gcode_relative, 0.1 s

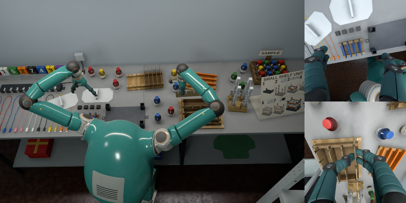R 504 -254 159, 7 -2 -100, 96 26 6, 0, tips 0 -8 145, 12 7 147, -12 7 146. L 294 326 249, 0 0 -100, 0 -100 0, 126, tips 0 75 145, 12 -74 147, -12 -74 147. Base. Camera -523 -407 1551, 54 19 -82, 26 -96 -5

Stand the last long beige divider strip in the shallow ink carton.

T1 G91 G1 X0.0 Y-0.4 Z-6.1
